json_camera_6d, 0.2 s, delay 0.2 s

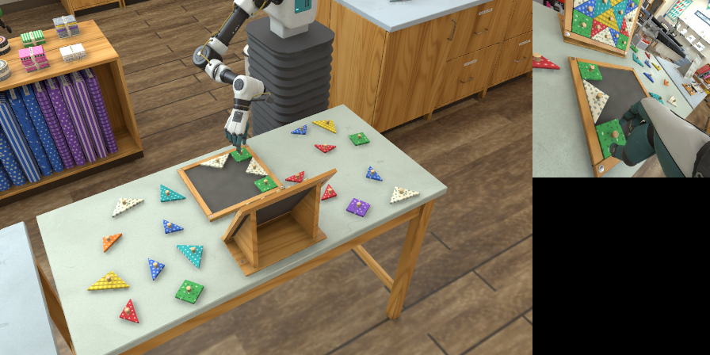R -92 -120 1797, 2 74 68, -32 65 -69, 22, tips 15 22 124, 15 73 126, 6 45 70, -10 41 62, -22 40 56. Base. Camera 1182, -2 -74 -68
{"arm": {"position": [-0.092, -0.120, 1.797], "rotation": [0.947, 0.201, -0.252, -0.321, 0.646, -0.693], "gripper": 0.022, "thumb": [0.015, 0.022, 0.124], "index": [0.015, 0.073, 0.126], "middle": [0.006, 0.045, 0.070], "ring": [-0.010, 0.041, 0.062], "little": [-0.022, 0.040, 0.056]}, "base": [0.000, 0.000, 0.000]}

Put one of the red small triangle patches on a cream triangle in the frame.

{"arm": {"position": [-0.010, -0.144, 1.786], "rotation": [0.995, 0.048, -0.088, -0.098, 0.678, -0.729], "gripper": 0.023, "thumb": [0.015, 0.021, 0.124], "index": [0.015, 0.073, 0.126], "middle": [0.006, 0.044, 0.074], "ring": [-0.010, 0.041, 0.064], "little": [-0.022, 0.040, 0.058]}, "base": [0.000, 0.000, 0.000]}
